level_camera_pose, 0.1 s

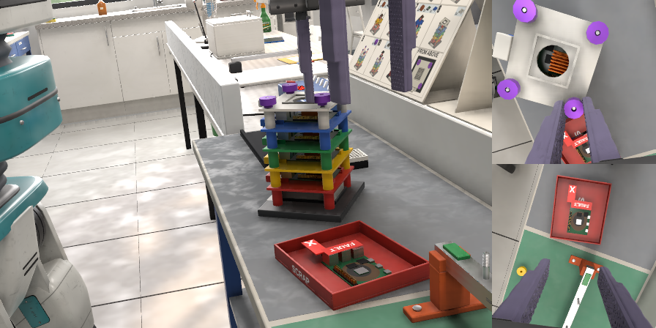R 118 130 631, 0 100 0, 92 0 38, 64. L 91 183 876, 0 100 0, 100 0 1, 23. Base. Camera 379, -3 30 95, 99 11 0
R529532408500600500592500538064 L523546469500600500600500501023 B500500500

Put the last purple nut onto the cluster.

R529533408500600500592500538064 L523546469500600500587500451019
